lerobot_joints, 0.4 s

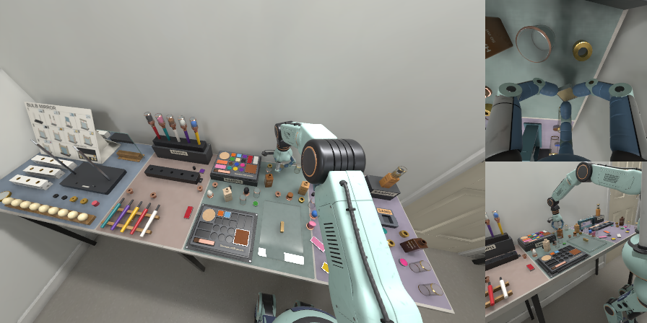R joints -13 57 58 -10 57 39, 636 121 34, 4 -12 -99, 93 -35 8, 27, tips 0 -22 132, 17 10 132, -19 11 133. Torso joints 284. Base. Camera 49 225 713, 65 12 -75, 18 -98 0
{"j1.pos": -13.1, "j2.pos": 57.2, "j3.pos": 58.5, "j4.pos": -10.4, "j5.pos": 56.9, "j6.pos": 39.5, "grip.pos": 19, "thumb_x.pos": 0.0, "thumb_y.pos": -22.0, "thumb_z.pos": 132.0, "index_x.pos": 17.3, "index_y.pos": 9.9, "index_z.pos": 132.0, "middle_x.pos": -19.3, "middle_y.pos": 10.8, "middle_z.pos": 132.8, "t1.pos": 284.4, "forward.pos": 0.0, "left.pos": 0.0, "turn_left.pos": 0.0}

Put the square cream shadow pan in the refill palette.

{"j1.pos": -16.5, "j2.pos": 45.3, "j3.pos": 71.5, "j4.pos": -9.5, "j5.pos": 56.1, "j6.pos": 49.1, "grip.pos": 9, "thumb_x.pos": 0.0, "thumb_y.pos": -19.8, "thumb_z.pos": 130.6, "index_x.pos": 13.9, "index_y.pos": 8.6, "index_z.pos": 130.4, "middle_x.pos": -14.6, "middle_y.pos": 8.5, "middle_z.pos": 130.3, "t1.pos": 284.4, "forward.pos": -0.2, "left.pos": -0.1, "turn_left.pos": 0.0}
